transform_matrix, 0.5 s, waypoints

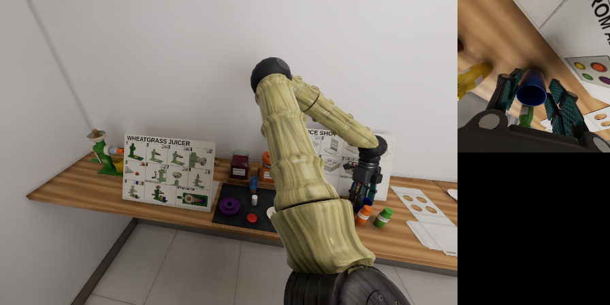R 149 -804 63, -25 9 -97, -34 -94 0, 54. Base. Head -39 34. Camera 119 -57 635, 64 -52 -56, -63 -78 0
matrix: 0.909 -0.337 -0.246 0.149 -0.325 -0.942 0.087 -0.804 -0.261 0.001 -0.965 0.063; gripper: 0.054
base: 0.000 0.000 0.000
head: -0.684 0.599

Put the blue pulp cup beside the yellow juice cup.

matrix: 0.946 -0.218 -0.241 0.169 -0.207 -0.976 0.072 -0.798 -0.251 -0.018 -0.968 0.141; gripper: 0.044
head: -0.682 0.599
